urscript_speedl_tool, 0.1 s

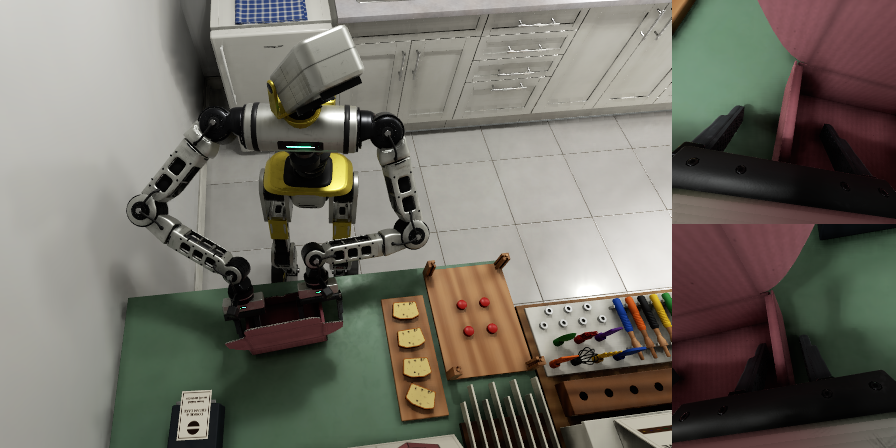R -231 1242 331, 12 76 -63, -98 0 -19, 40. L -27 1243 377, 11 77 -63, -98 -1 -18, 98. Base. Camera 1266, 1 87 49, 100 -1 0

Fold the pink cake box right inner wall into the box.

speedl(in_tool([0.100, 0.014, -0.157, 0.01, -0.34, 0.00]), a=5) # right
rq_move(163) # right
speedl(in_tool([0.089, 0.004, -0.127, 0.01, -0.22, 0.04]), a=5) # left
rq_move(27) # left
set_base([0.000, 0.000, 0.00])
